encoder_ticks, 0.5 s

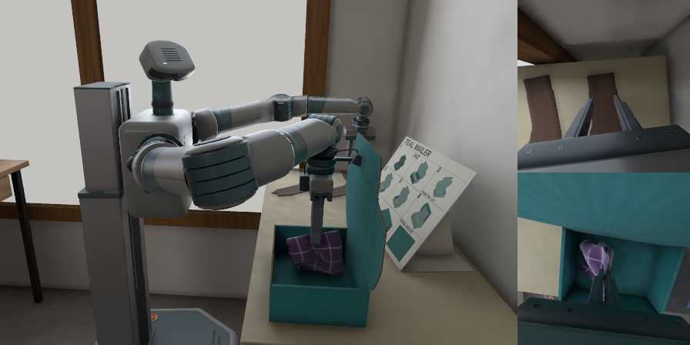R joints 122 65 -110 124 106 -91 63, 469 -350 906, 0 0 -100, -11 -99 0, 4. L joints 101 30 -105 41 -88 92 -82, 797 445 869, 1 21 -98, 100 -4 0, 49. Torso joints 535. Base. Camera 289 -1178 1324, 5 95 -29, 100 -5 1
3438,2786,800,3457,3257,1016,2763,4,3194,2384,852,2517,1043,3095,1115,49,535,0,0,2048

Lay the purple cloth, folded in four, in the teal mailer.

3392,2935,749,3428,3144,1024,2596,5,3193,2383,852,2515,1043,3094,1114,49,536,0,0,2048
